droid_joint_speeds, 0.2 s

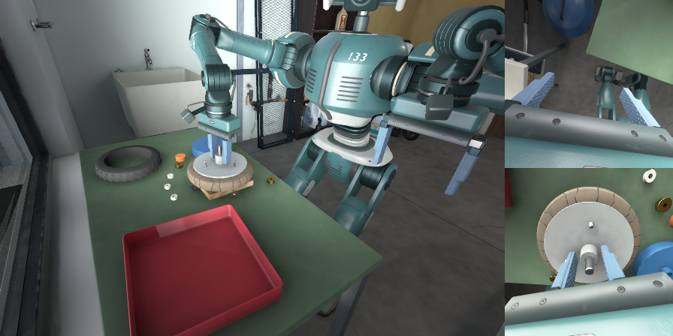R joints 108 28 -113 101 -76 74 56, 448 -99 82, 0 -1 -100, 19 -98 1, 40. L joints 101 77 -78 125 106 -108 50, 328 320 195, -2 1 -100, -1 -100 -1, 110. Torso joints 333. Base. Camera 781 415 412, -57 -64 -52, -76 65 3

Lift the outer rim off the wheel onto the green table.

[0.00, 0.00, 0.00, 0.00, 0.00, 0.00, 0.00, 0.70, 0.00, 0.00, 0.00, 0.00, 0.00, 0.00, 0.00, 0.00, 0.000, 0.000, 0.000, 0.00]
